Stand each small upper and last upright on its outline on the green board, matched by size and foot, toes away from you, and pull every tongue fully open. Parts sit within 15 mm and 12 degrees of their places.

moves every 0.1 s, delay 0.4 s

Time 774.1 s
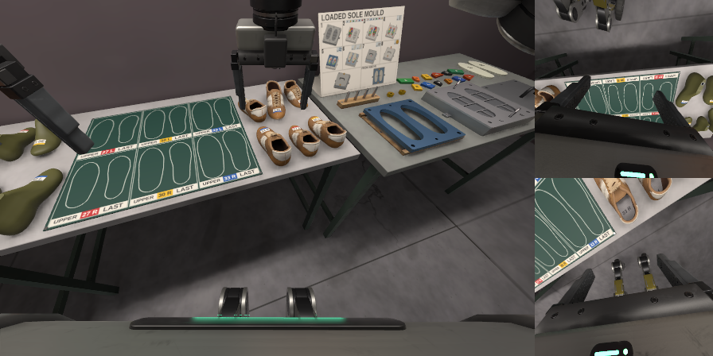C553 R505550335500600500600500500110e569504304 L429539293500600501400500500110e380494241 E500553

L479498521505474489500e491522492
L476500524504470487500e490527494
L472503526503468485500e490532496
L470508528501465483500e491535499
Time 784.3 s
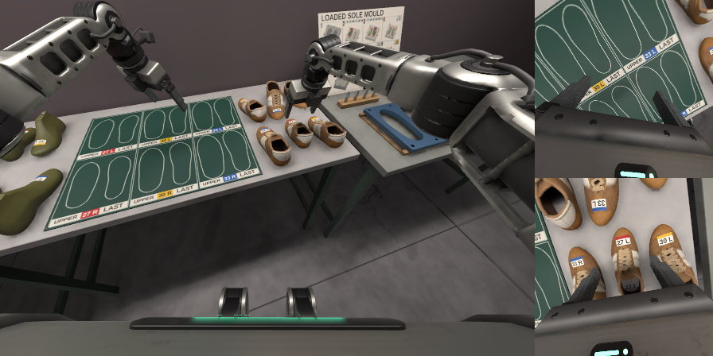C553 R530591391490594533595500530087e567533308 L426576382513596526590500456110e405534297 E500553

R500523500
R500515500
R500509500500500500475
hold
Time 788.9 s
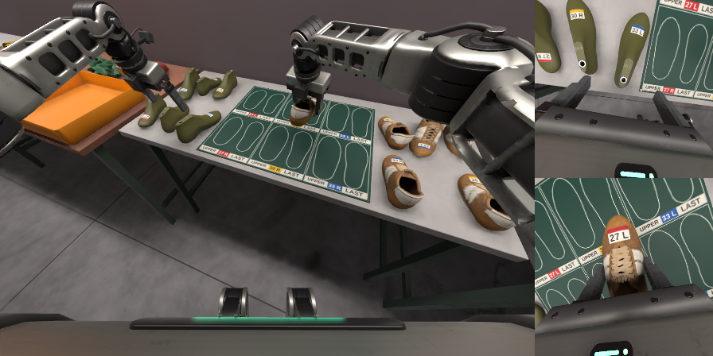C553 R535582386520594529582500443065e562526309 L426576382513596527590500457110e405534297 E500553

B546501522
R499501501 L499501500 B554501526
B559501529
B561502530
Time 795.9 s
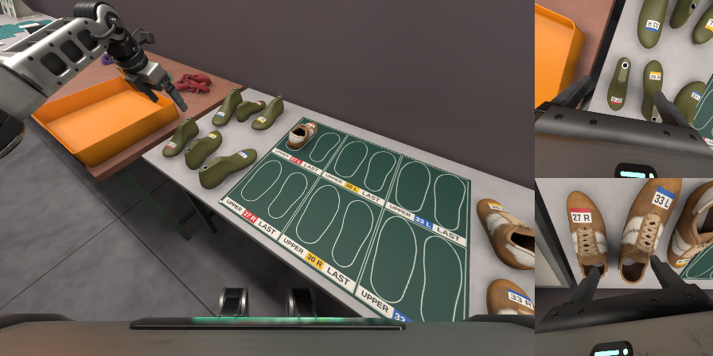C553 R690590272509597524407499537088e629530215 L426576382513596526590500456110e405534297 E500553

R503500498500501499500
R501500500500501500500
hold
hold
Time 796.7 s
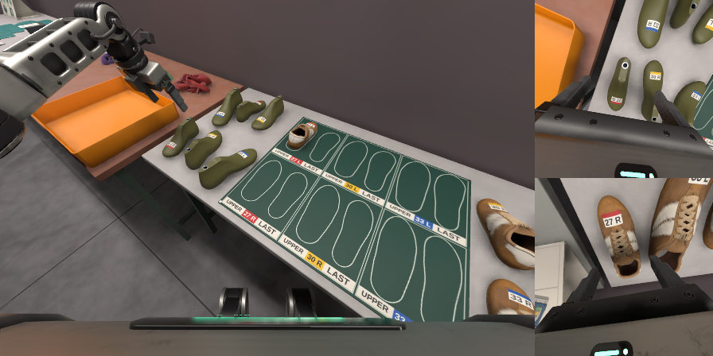C553 R699590266515596525414500552088e629530216 L426576382513596526590500456110e405534297 E500553

R500528501e500508507
R499523500
R500515500
R501508500500500500475
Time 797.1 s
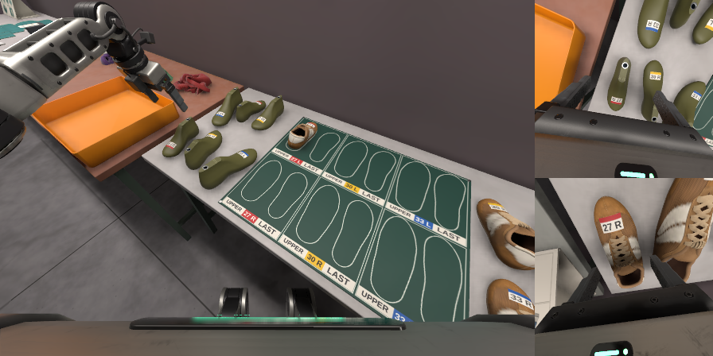C553 R700601267515596525415500553088e630532220 L426576382513596526590500456110e405534297 E500553

R500504500
hold
R500500499
R500498499
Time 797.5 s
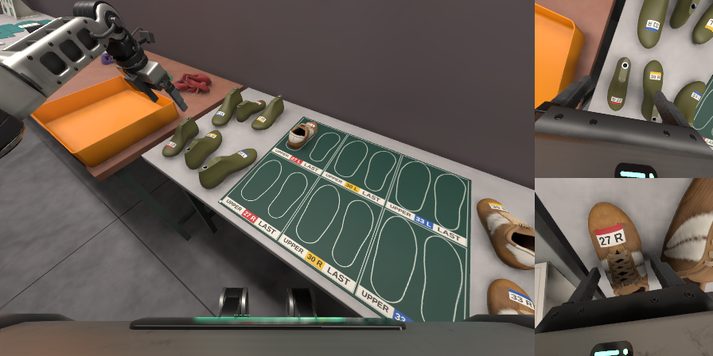C553 R700608267515596525415500553085e630534222 L426576382513596526590500456110e405534297 E500553

R500489499500500500496
R499478500
R499465501
R497457502500499500500
R486462505500494500500
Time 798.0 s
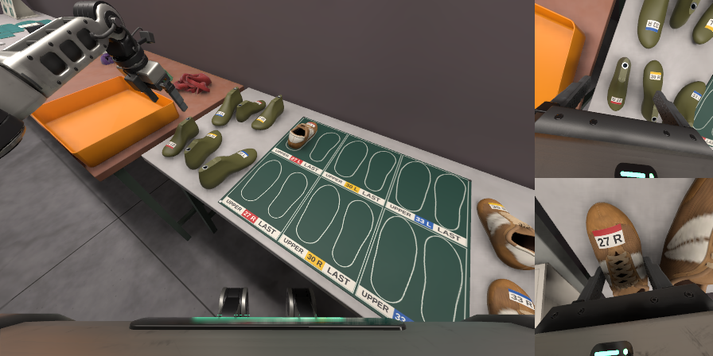C553 R700608267515596525415500553066e630533221 L426576382513596526590500456110e405534297 E500553

R472473510500488500500e494497478
R457487516500481500500e492502476
R445497519500476500500e492502477
R439502521501474501500e492502480
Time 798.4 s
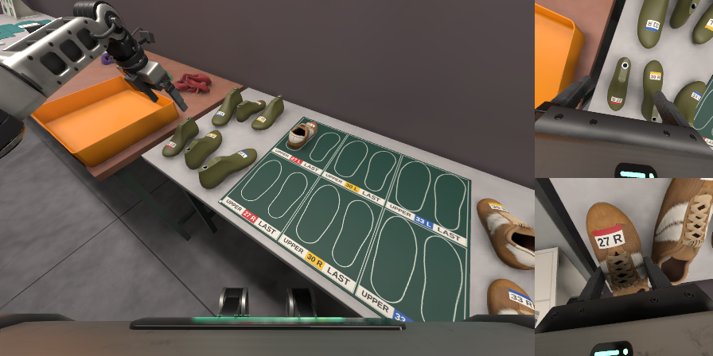C553 R698592267515596525414500551066e629530215 L426576382513596526590500456110e405534297 E500553

R438504522501473501500e494502486
R438504522500473501500e497500493
R437504521500473501500e499500498
R437504521500473501500e501499502
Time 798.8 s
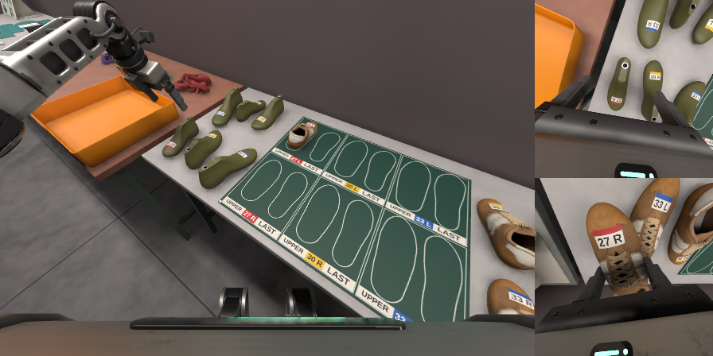C553 R674587276506596529402501518066e625530205 L426576382513596526590500456110e405534298 E500553

R437504521500473501500e503501507
R437504521500473501500e505501511
R438504521500473501500e507501516
R438504521500473501500
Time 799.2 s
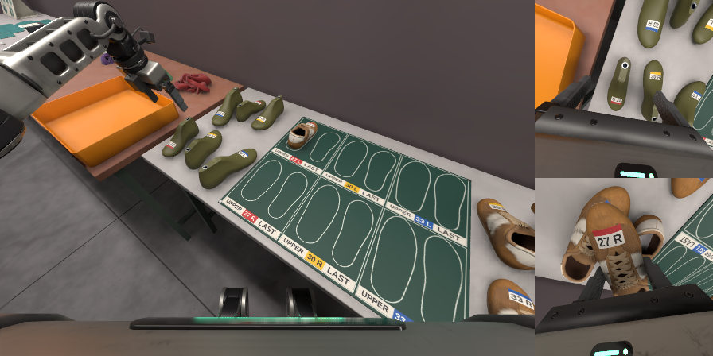C553 R651589284496596529402501482066e624530202 L426576382513596526590500456110e405534297 E500553

R438504521500473501500
R438504520500474501500
R439504519500474501500
R439503519500474500500
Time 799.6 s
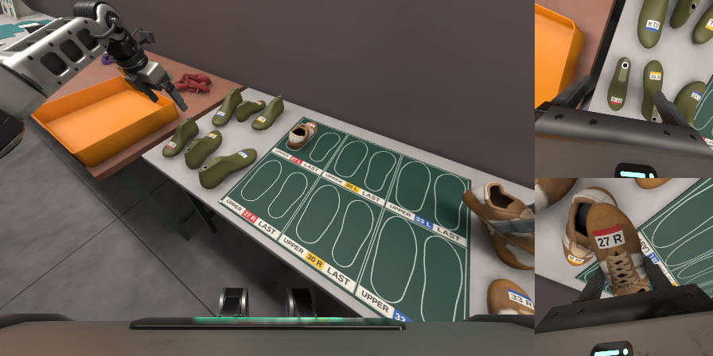C553 R623590293484596524417500444066e627530210 L426576382513596526590500456110e405534298 E500553

R439503519500473500500
R440503519500473501500
R441503519500474501500
R441503519501474501500e486498565
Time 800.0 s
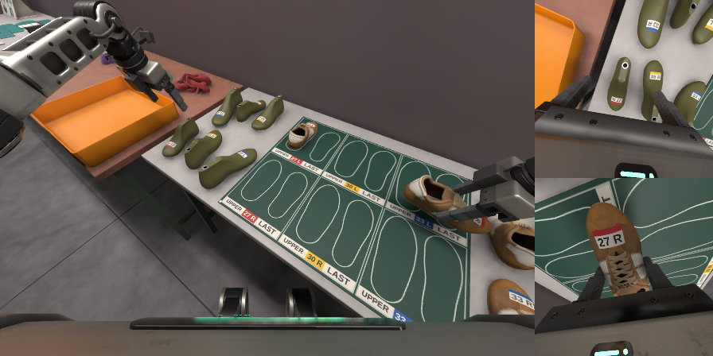C553 R596592302475596515446500416066e631529229 L426576382513596527590500456110e405534297 E500553

R440503519501474500500e479497566
R440503519501474500500e471499565
R441503519500474500500e464500562
R441502519500474501500
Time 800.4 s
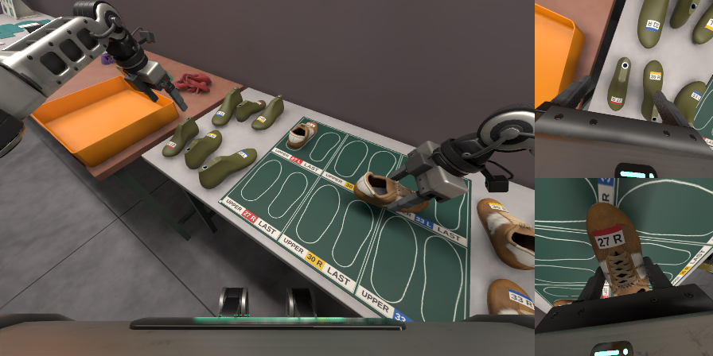C553 R566594312471596502490499400066e628529256 L426576382513596526590500456110e405534297 E500553

R441502519500473501500
R441502519500473500500
R441502519501474500500
R443502518501475501500
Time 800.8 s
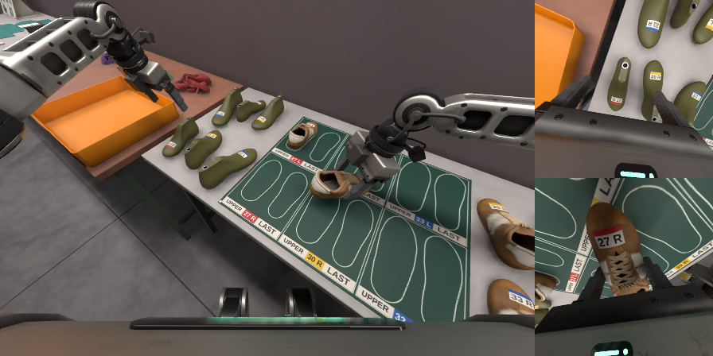C553 R543595319472596492525500403066e612529284 L426576382513596527590500456110e405534297 E500553

R447501517500477501500
R457501514501481500500
R468501510501485500500
R482500507501491500500
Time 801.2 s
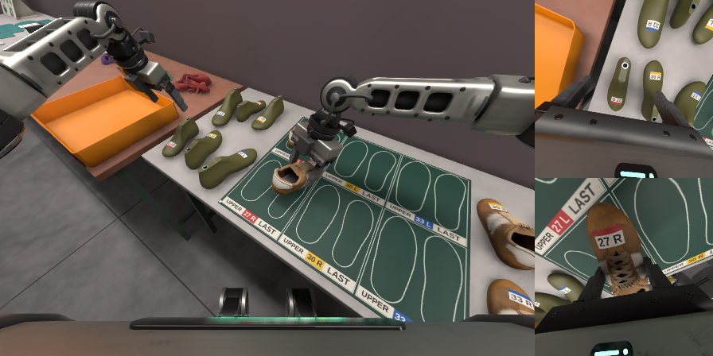C553 R514596329478596480566500424066e587532303 L426576382513596526590500456110e405534297 E500553

R492500504500496500500
R497500502
hold
hold
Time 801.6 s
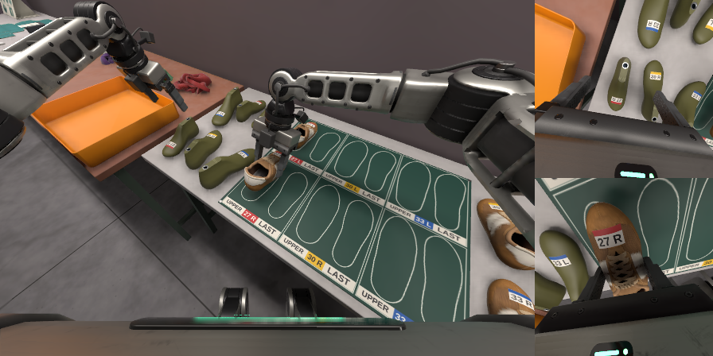C553 R499597333483596476581500441066e568534308 L426576382513596526590500456110e405534297 E500553

hold
hold
R501502499 L500502502500501500460
R501506499501501501500 L500506504500501500460
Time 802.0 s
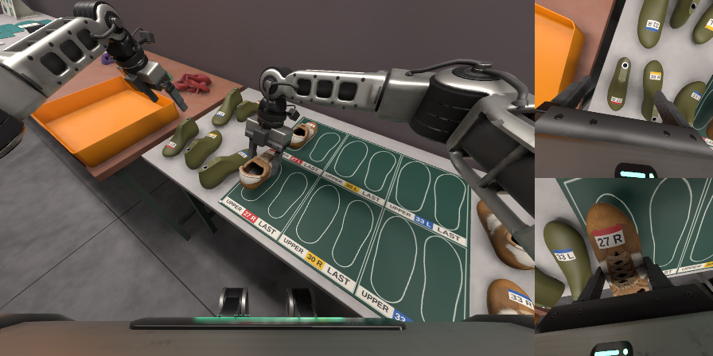C553 R498597334483596476582500443066e567534308 L426576382513596526590500456110e405534297 E500553

R501509500 L501512503500501500460
R501511500 L501519502500500500489
R500512500 L500530501
R500512500 L500540500
R500512500 L500543499
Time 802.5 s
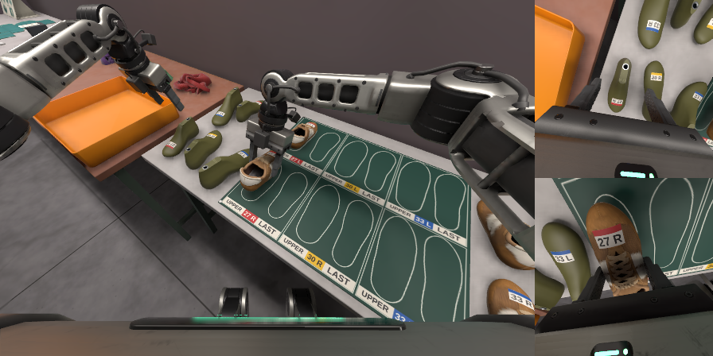C553 R498599334482596477581501442066e568535308 L426579383514596526589500455068e406535298 E500553

R500511500 L500542499
R500509500 L500536500
R500507500 L500529500
R500505500 L500518500
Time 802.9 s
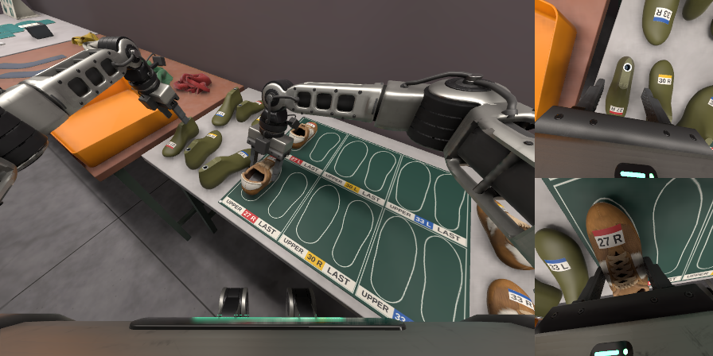C553 R498604334482596477581501442066e568538308 L426595383513596526589500455066e408542298 E500553

R500503500500500500519 L500510500500500501460
L500504500500500500460
L500502500500500500460
L500501500500500500490
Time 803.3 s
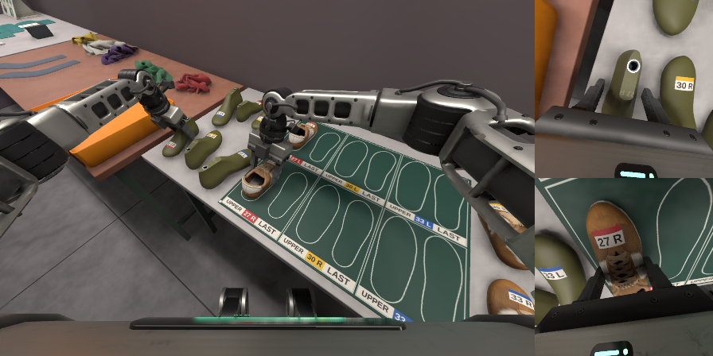C553 R499608334482596477581501442066e567540308 L426608383513596526589500455066e410547298 E500553

L500500500500500500490
R500497500 L500494500500501500490
R500494500 L502485499500502500500
R500489500 L509472494500509499500
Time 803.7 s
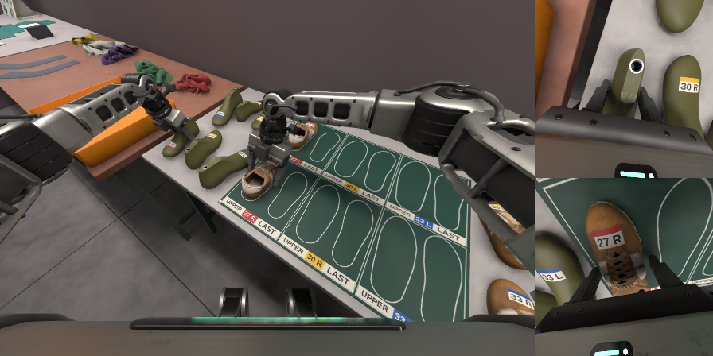C553 R498608334483596477581501442085e567540308 L426609383513596526589500455049e410548298 E500553

R500484500e502489501 L518463488500517499500
R502480500500501500500e505485501 L527461481500527500500
R506479501500503499500 L535462475500534500500
R514477503500508500500 L539470472499538500500
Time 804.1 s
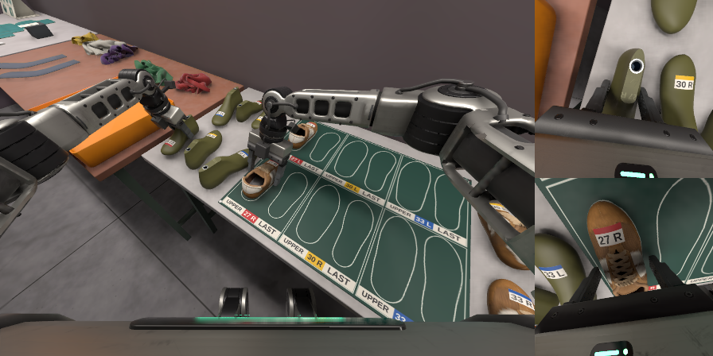C553 R498606334482596477581501442085e567539308 L428602382515596525586500449049e408545297 E500553

R522475504500514500511 L539479471499539500500
R533476507500521500500 L540490471500540500500
R541478509500526500500 L539496471500539499500
R546480510500529499500 L538499471499539500500
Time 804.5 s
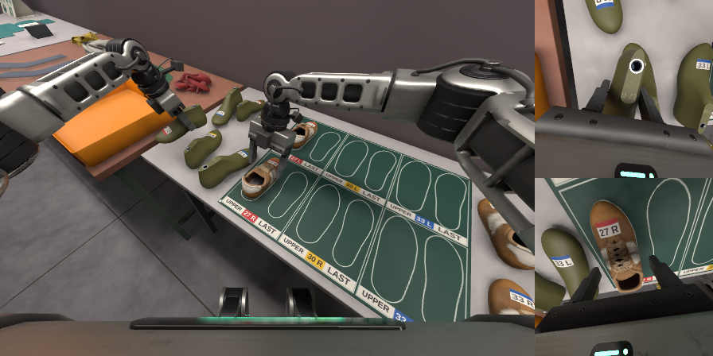C553 R502596334481596478578501437085e572532308 L442587372525596516553500415049e404540296 E500553

R548484509500530499500 L537499471500539500500
R550489510500531499500 L537499472500539500500
R550493510500531499500 L536500472499538500500
R550497510500530499500 L536499472499538500500
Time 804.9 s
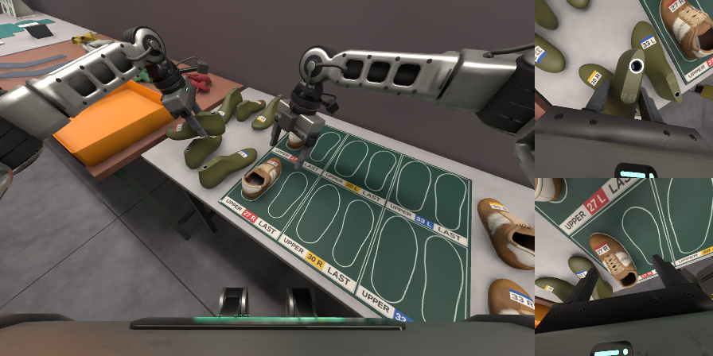C553 R519586338475596487549501413096e590526302 L459584359529596499495500400049e407541298 E500553

R550500510500530499500e528495475 L535499472500539499500
R551501510500531499500 L535499472500539499500
R551501510500531499500 L534500472500538500500
R551501510499531499500 L534501473500538500500
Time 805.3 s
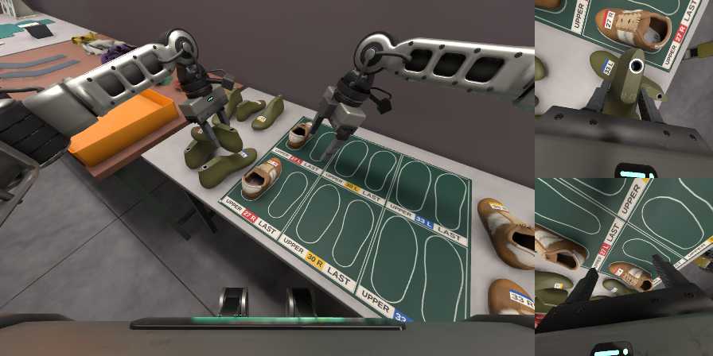C553 R541582342473596500503501400096e606524291 L475584346523596482440500420049e415541302 E500553

R551501510499530499500 L534504473500538500500e532493509
R550501510500530499500 L534508474500538500500e534490508
R549500509500529499500 L534511475500538500500e535496505
R543501508499525499500 L533514476500537499500e537497504
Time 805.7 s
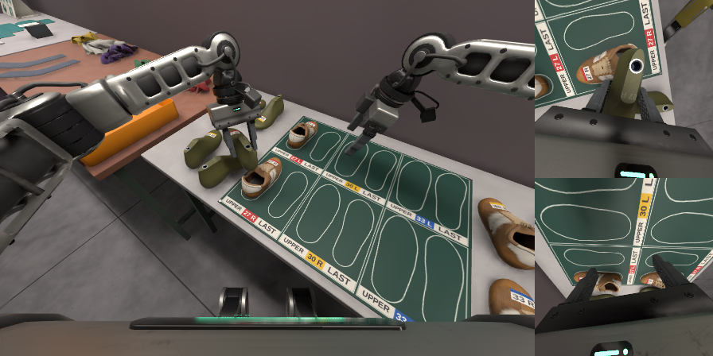C553 R566582347477597513451500413096e616523280 L492585332507596472403500475049e428541306 E500553

R536501507499521499500 L531515478500535500500e537494502
R527500505500516499500 L525514482500528500500e531497500
R519500503500511500500 L518512487500521499500
R510499502500506500500 L511509493500512499500
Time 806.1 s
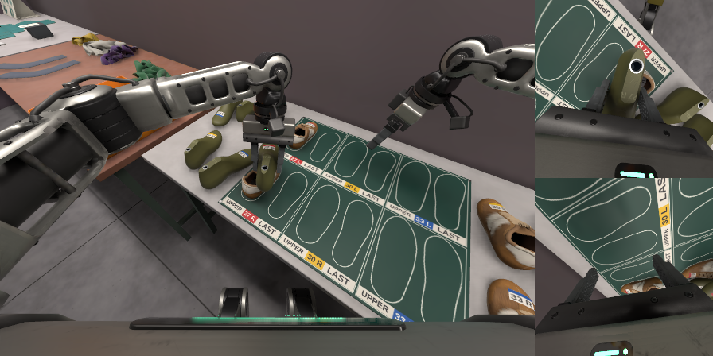C553 R587583351485597519420500440096e620523273 L507591321490596472405500532049e443539309 E500553

R505500501500503499500 L505506496500506500500
hold
L501500500
hold
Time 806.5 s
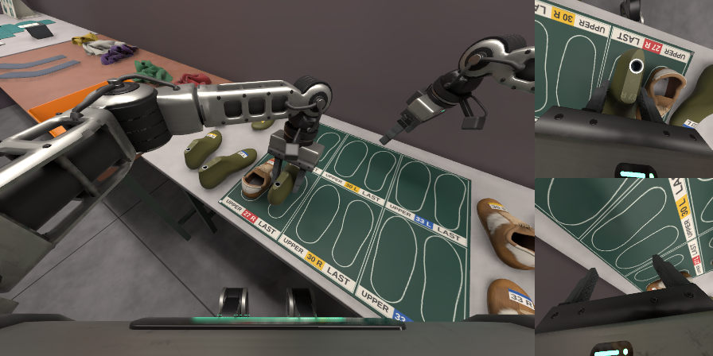C553 R594583352488597521412500452096e621524272 L514596316484596476417500556049e454539308 E500553

hold
hold
hold
hold
R499499499
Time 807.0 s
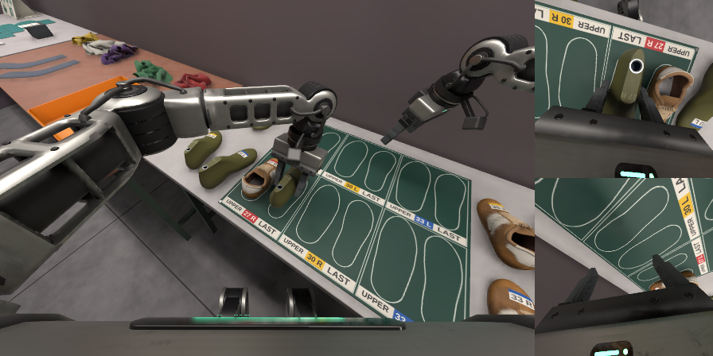C553 R594583352489597521412501453096e621523272 L515597316483596476419500558049e455540308 E500553

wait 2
R501500500
hold
L499504500
L499513500
L499520500
L500522500
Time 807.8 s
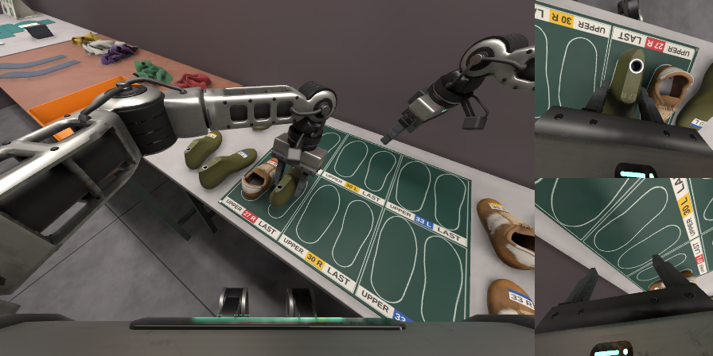C553 R594583352489597521412501453096e621523272 L514597316483596476418500558049e455540308 E500553

L500519500
L500512500
L500506500500500500513
L501502500
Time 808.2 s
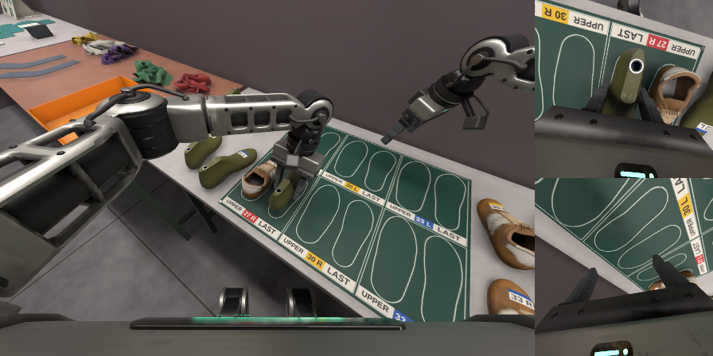C553 R594583352489597521412501453096e621523272 L514603316483596476418500558049e455543307 E500553

hold
hold
L500496500
L500488500
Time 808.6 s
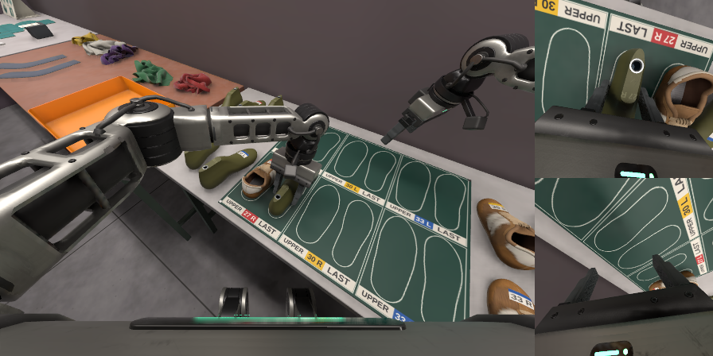C553 R594583352489597521412501453096e622523272 L514608316483596476418500558062e456545307 E500553

L499478500
L499469500
L493464504502501498500
L482463510505502496500
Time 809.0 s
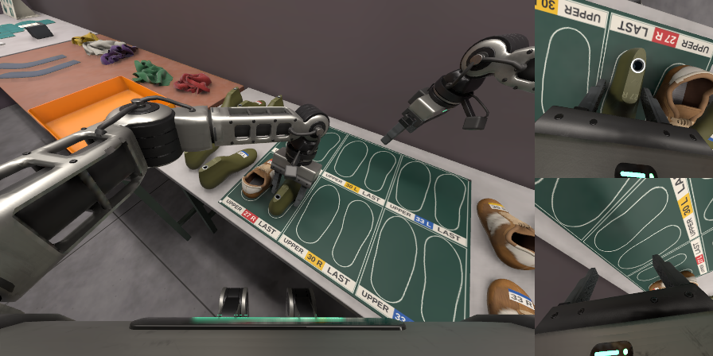C553 R594583352489597521412501453096e621523272 L514607316483596476418500558062e455544307 E500553

L469469517508503494512
L457480523511504492500
L450491527513505490500
L448500528513505489500
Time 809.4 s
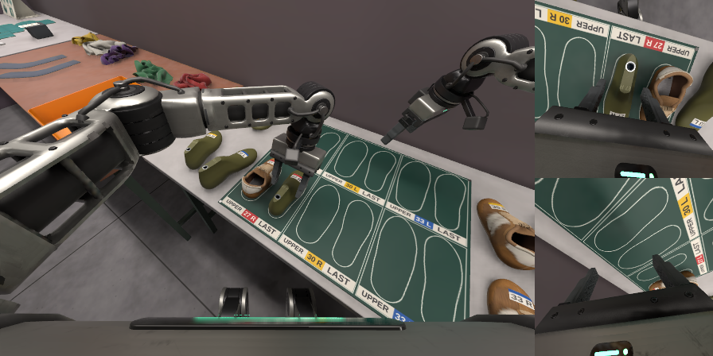C553 R594583352489597521412501453096e621523272 L512593317485597479419500559062e449536309 E500553

L449505528512505489500
L451506527512505490500
L457505523511504491500
L466504518508503493500
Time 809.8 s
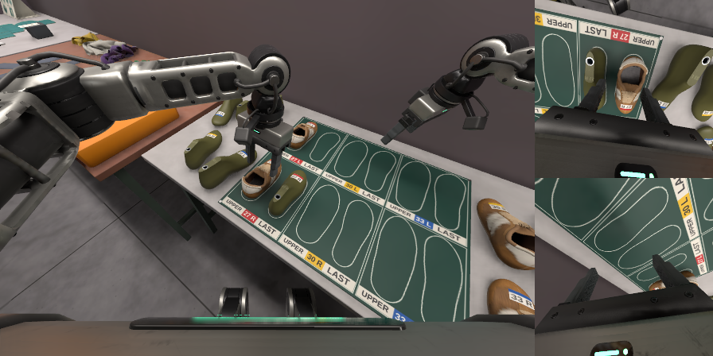C553 R594583352489597521412501453096e622523272 L493585328498600497423500564062e422533306 E500553

L478503512505502495500
L488502507503501497500
L495502503
hold
